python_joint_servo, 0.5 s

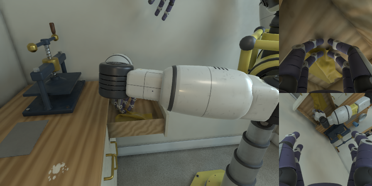R joints 159 10 -122 81 -27 60 136, 654 87 1360, 39 42 -82, -20 91 37, 202, tips 29 -117 235, 29 116 235, -29 116 235, -29 -116 235. L joints 95 31 -104 86 -88 76 -41, 799 238 704, 6 0 -100, -9 -100 0, 14, tips 30 20 234, 29 -19 235, -29 -19 234, -29 21 234. Torso joints 483. Camera 82 948 1350, 56 -69 -46, -78 -62 -1
right.servo_j([2.769, 0.178, -2.138, 1.413, -0.479, 1.052, 2.380])
right.gripper.move(0.202)
right.move_thumb(0.029, -0.117, 0.235)
right.move_index(0.029, 0.116, 0.235)
right.move_middle(-0.029, 0.116, 0.235)
right.move_ring(-0.029, -0.116, 0.235)
left.servo_j([1.665, 0.547, -1.824, 1.502, -1.530, 1.329, -0.710])
left.gripper.move(0.014)
left.move_thumb(0.030, 0.020, 0.234)
left.move_index(0.029, -0.019, 0.235)
left.move_middle(-0.029, -0.019, 0.234)
left.move_ring(-0.029, 0.021, 0.234)
torso.move(0.483)

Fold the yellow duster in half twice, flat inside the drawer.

right.servo_j([2.769, 0.177, -2.138, 1.412, -0.479, 1.053, 2.380])
left.servo_j([1.664, 0.557, -1.825, 1.505, -1.535, 1.327, -0.717])
left.gripper.move(0.000)
left.move_thumb(0.030, 0.012, 0.234)
left.move_index(0.029, -0.010, 0.235)
left.move_middle(-0.029, -0.011, 0.234)
left.move_ring(-0.029, 0.014, 0.234)
